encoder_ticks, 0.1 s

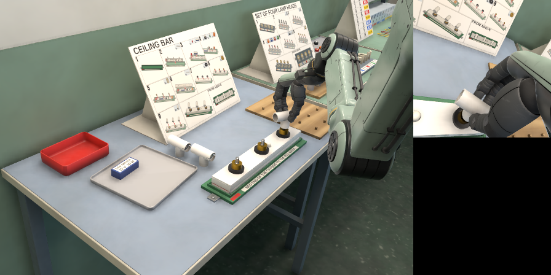R joints 62 17 93 19 -78 -30, 428 -478 117, 0 0 -100, 86 -50 0, 22, tips 20 36 148, 30 76 150, 8 76 150, -14 51 67. Torso joints 729. Base. Camera 57 527 624, 47 -73 -50, -82 -57 7
2751,2243,3103,2260,1164,1702,22,20,36,148,30,76,150,8,76,150,-14,51,67,729,0,0,2048

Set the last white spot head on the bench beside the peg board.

2749,2243,3111,2253,1161,1726,7,24,71,134,28,57,143,7,59,142,-14,51,67,729,0,0,2048
